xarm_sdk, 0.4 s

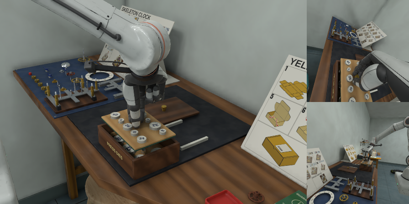R 516 -69 117, 1 4 -100, 48 88 4, 7, tips 21 53 176, 34 79 178, 9 83 178, -14 61 79, -31 60 72. Base. Camera 178 -754 555, 44 78 -45, 87 -49 1
arm.set_servo_cartesian([515.7, -69.0, 117.5, 177.6, -0.5, 151.5])
arm.set_gripper_position(41)
arm.move_thumb(21.4, 53.2, 176.3)
arm.move_index(33.6, 78.9, 178.0)
arm.move_middle(9.0, 83.1, 178.5)
arm.move_ring(-14.1, 61.0, 79.1)
arm.move_little(-31.2, 59.9, 72.0)
base.move(0.0, 0.0, 0.0)

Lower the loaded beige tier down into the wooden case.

arm.set_servo_cartesian([510.1, -69.0, 107.5, 178.2, -3.6, 151.4])
arm.set_gripper_position(0)
arm.move_thumb(22.5, 65.3, 172.4)
arm.move_index(32.1, 72.8, 175.9)
arm.move_middle(8.6, 75.7, 175.2)
arm.move_ring(-14.3, 61.4, 78.6)
arm.move_little(-30.7, 59.8, 72.0)
base.move(-0.2, -0.1, 0.0)
